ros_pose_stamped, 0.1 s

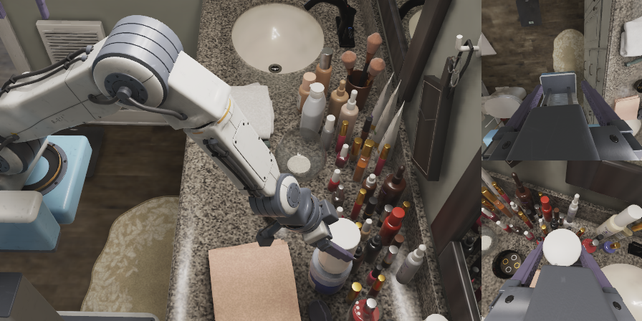R 225 -735 190, 13 -56 -82, -97 -24 0, 67. L 621 -84 399, 0 0 -100, 0 -100 0, 80. Camera -215 -558 1026, 60 2 -80, 3 -100 0
right_pose: {position: {x: 0.2253, y: -0.7351, z: 0.1900}, orientation: {x: 0.750, y: -0.589, z: 0.237, w: 0.188}}
right_gripper: {position: 0.0666}
left_pose: {position: {x: 0.6212, y: -0.0841, z: 0.3992}, orientation: {x: 1.000, y: 0.001, z: 0.001, w: 0.001}}
left_gripper: {position: 0.0800}

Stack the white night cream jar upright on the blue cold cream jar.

right_pose: {position: {x: 0.2256, y: -0.7351, z: 0.1901}, orientation: {x: 0.750, y: -0.589, z: 0.237, w: 0.188}}
right_gripper: {position: 0.0567}
left_pose: {position: {x: 0.6212, y: -0.0838, z: 0.3994}, orientation: {x: 1.000, y: 0.001, z: 0.001, w: 0.001}}
